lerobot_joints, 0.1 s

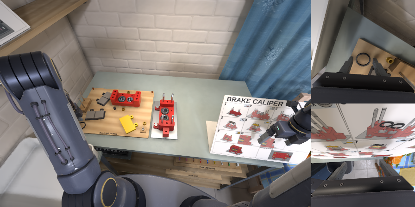R joints -23 20 -61 101 1 56 -42, 383 -418 962, 0 0 -100, 12 -99 0, 100. L joints 11 31 -43 101 11 41 63, 348 502 846, 0 0 -100, 88 47 0, 60. Torso joints 492. Base. Head 12 50. Camera 48 16 1501, 62 13 -77, 20 -98 0
{"right_j1.pos": -23.4, "right_j2.pos": 20.2, "right_j3.pos": -61.4, "right_j4.pos": 101.5, "right_j5.pos": 1.5, "right_j6.pos": 56.4, "right_j7.pos": -42.2, "right_grip.pos": 91, "left_j1.pos": 11.4, "left_j2.pos": 30.6, "left_j3.pos": -43.5, "left_j4.pos": 100.6, "left_j5.pos": 11.3, "left_j6.pos": 41.1, "left_j7.pos": 62.9, "left_grip.pos": 54, "t1.pos": 492.3, "forward.pos": 0.0, "left.pos": 0.0, "turn_left.pos": 0.0, "pan.pos": 11.6, "tilt.pos": 50.3}

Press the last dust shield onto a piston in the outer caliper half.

{"right_j1.pos": -23.4, "right_j2.pos": 20.2, "right_j3.pos": -61.5, "right_j4.pos": 101.5, "right_j5.pos": 1.5, "right_j6.pos": 56.4, "right_j7.pos": -42.2, "right_grip.pos": 91, "left_j1.pos": 11.8, "left_j2.pos": 31.0, "left_j3.pos": -43.1, "left_j4.pos": 100.7, "left_j5.pos": 11.7, "left_j6.pos": 40.5, "left_j7.pos": 62.6, "left_grip.pos": 54, "t1.pos": 492.3, "forward.pos": 0.0, "left.pos": 0.0, "turn_left.pos": 0.0, "pan.pos": 11.7, "tilt.pos": 50.3}
